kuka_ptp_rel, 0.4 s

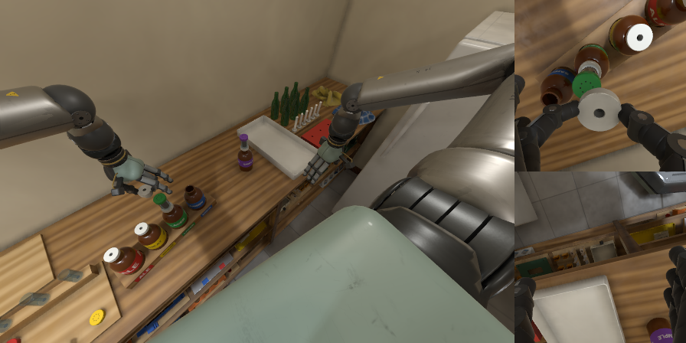R joints -13 110 -14 117 -57 5 29, 360 -504 1097, 0 -1 -100, 0 100 -1, 126, tips 0 -75 145, 23 74 147, 0 74 147, -23 74 147. L joints 109 20 -116 88 -72 18 48, 574 114 1166, 0 1 -100, 32 95 1, 33, tips 0 26 144, 23 -79 145, 0 -25 146, -23 -79 145. Torso joints 941. Base. Camera 119 -42 1661, 52 -32 -79, -52 -85 0

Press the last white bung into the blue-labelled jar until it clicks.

R: PTP_REL {A1 0.17, A2 0.10, A3 -0.03, A4 0.20, A5 -0.07, A6 0.01, A7 0.17}
L: PTP_REL {A1 -5.39, A2 -12.91, A3 -1.03, A4 -14.30, A5 2.06, A6 1.39, A7 0.08}
L: GRIP(18.6)
